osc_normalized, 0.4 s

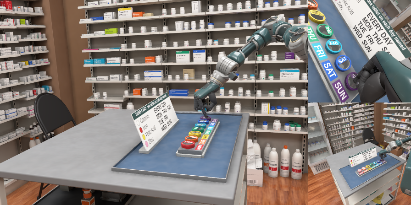R 384 -360 49, 2 -2 -100, 100 9 2, 0, tips 21 44 80, 18 41 122, 6 44 74, -10 40 66, -22 38 60. Base. Camera 701 883 379, -9 -97 -21, -99 10 -5

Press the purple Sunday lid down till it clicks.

[0.007, -0.009, 0.158, 0.000, 0.000, 0.000, 1.00, 0.000, 0.000, 0.000, -0.001, 0.020, 0.008, 0.000, 0.000, 0.000, 0.000, 0.000, 0.000, 0.000, 0.000, 0.000, 0.000, 0.000, 0.000]
